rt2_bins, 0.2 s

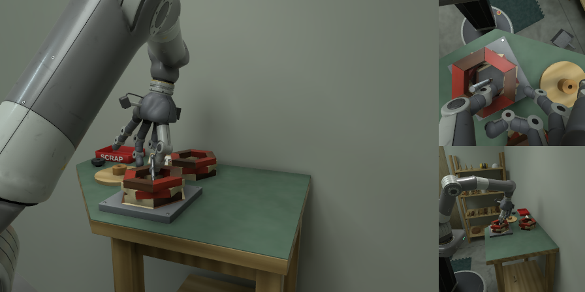R 502 194 82, -26 5 -97, 21 98 0, 52, tips 0 -41 176, 30 126 155, 0 34 178, -30 -25 119. Camera -18 -447 336, 76 60 -25, 62 -78 1

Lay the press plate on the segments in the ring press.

0 127 128 137 128 128 128 167 128 128 128 128 128 128 128 128 128 128 128 128
